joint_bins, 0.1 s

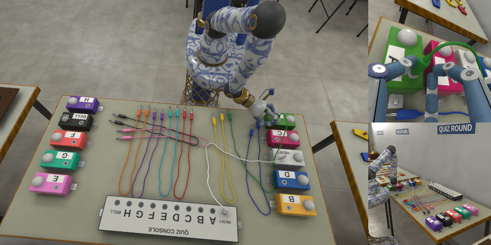R joints -22 48 -3 141 -50 -74 83, 376 300 80, 28 87 -41, 95 -30 2, 20, tips 0 -29 148, 8 10 143, -8 9 143. Torso joints 530. Base. Camera 858 -104 844, -49 -1 -87, -7 100 3

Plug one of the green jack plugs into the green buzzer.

125 112 128 129 125 150 142 48 128 128 128 131 128 129 126 128 129 128 128 128 128
